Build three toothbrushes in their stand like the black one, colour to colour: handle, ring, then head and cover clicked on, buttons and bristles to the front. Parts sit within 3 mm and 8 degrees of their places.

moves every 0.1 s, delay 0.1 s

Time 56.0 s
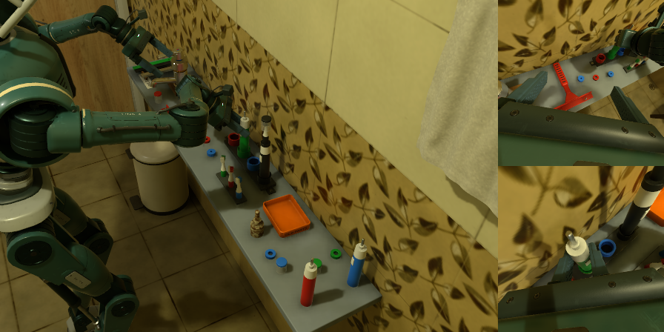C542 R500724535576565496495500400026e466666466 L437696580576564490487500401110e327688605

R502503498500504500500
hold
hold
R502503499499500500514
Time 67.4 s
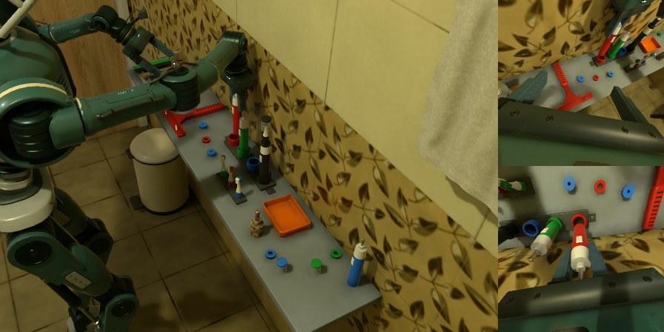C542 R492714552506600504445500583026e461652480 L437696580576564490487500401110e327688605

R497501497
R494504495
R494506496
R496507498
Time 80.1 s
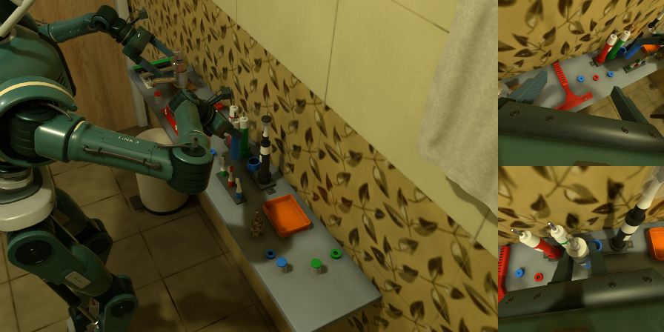C542 R493715523561570538553500415026e470664428 L437696580576564490487500401110e327687605

hold
hold
hold
R500499500
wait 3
R507501500500501500500
R515501500
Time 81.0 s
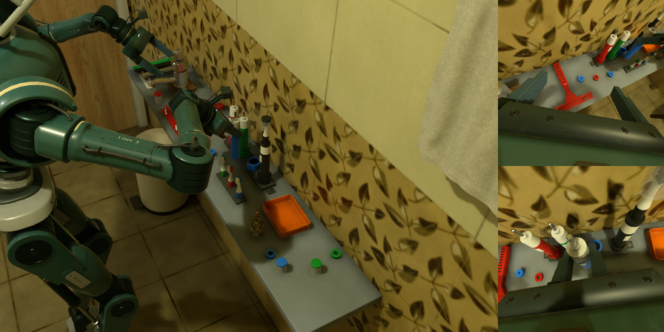C542 R493714523561570538553500415026e470664428 L437696580576564490487500401110e327687605

R520502500500501500500
R522502500500502500500
R522502500
R520502500500501500500
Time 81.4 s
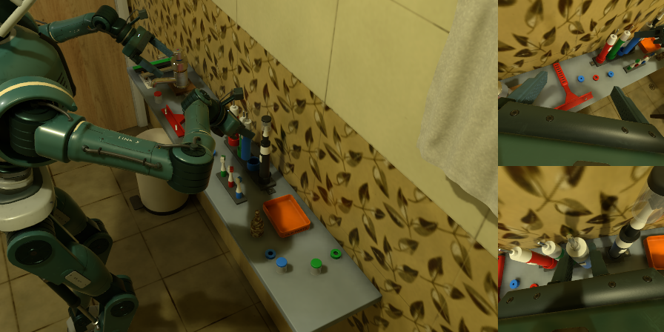C542 R502715523562570536551500414026e470664428 L437696580576564490487500401110e327687605

R514504500
R506506500
R501508500500501499500
R500508500
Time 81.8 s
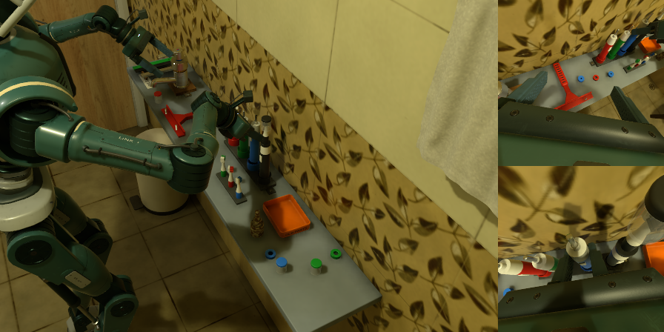C542 R507717523562570536550500414026e470664428 L437696580576564490487500401110e327687605

R500510500
R500511500e500501502
R500513500
R500510500
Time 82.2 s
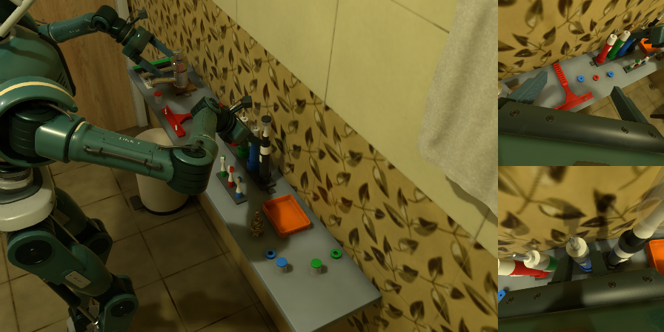C542 R507722523563569536550500413026e470666429 L437696580576564490487500401110e327687605

R500506500
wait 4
R501501500
hold
hold
hold
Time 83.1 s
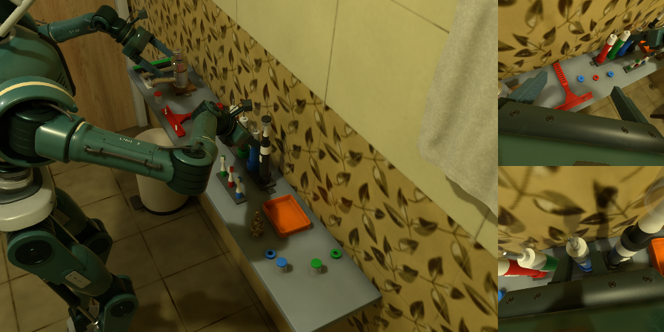C542 R507724523562570536550500413026e470667430 L437696580576564490487500401110e327687605

R501501499500500500514
hold
R500501500
hold
R497497499
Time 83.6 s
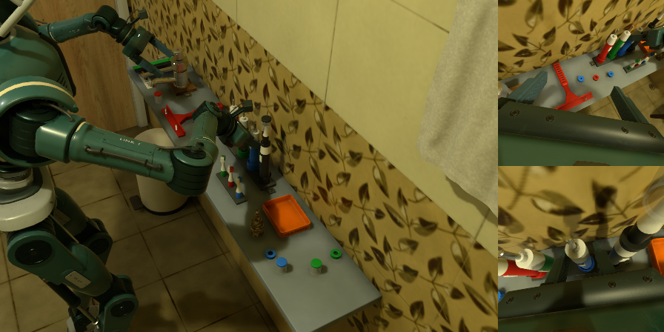C542 R507724522562570536550500413040e470667430 L437696580576564490487500401110e327687605

R494493497
R489487494
R483481490
R480478489
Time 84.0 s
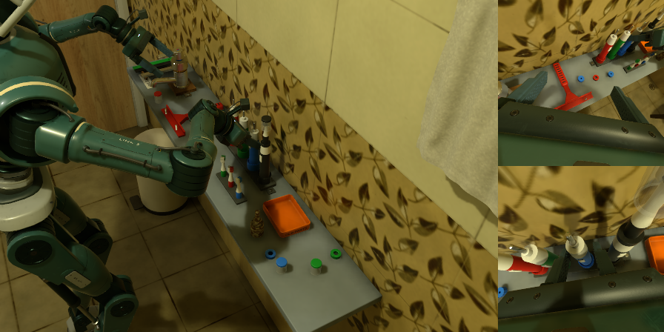C542 R504722521562570536550500413040e470666428 L437696580576564490487500401110e327687605

R479479488
R480483489
R485489492
R491494495
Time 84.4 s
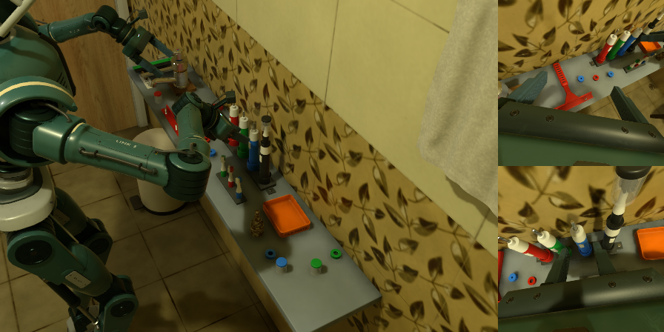C542 R495713516562569536550500413040e469663422 L437696580576564490487500401110e327687605

hold
hold
R500500500
hold
